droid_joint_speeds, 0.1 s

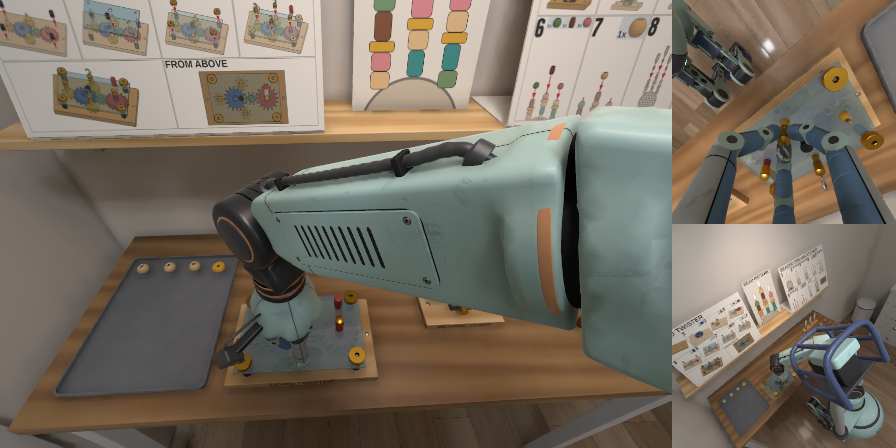R joints -44 0 109 -11 63 27, 317 258 84, -1 -1 -100, 93 36 -1, 9, tips 0 -12 146, 11 6 146, -11 7 146. Torso joints 28. Base. Head -3 42. Camera 105 206 518, 74 -4 -67, -5 -100 0

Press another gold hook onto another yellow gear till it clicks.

[0.02, 0.06, 0.00, 0.02, -0.02, -0.02, 1.00, 0.000, 0.000, 0.000, 0.000, 0.000, 0.000, 0.000, 0.000, 0.000, 0.000, 0.000, 0.000, 0.00, 0.00, 0.00]
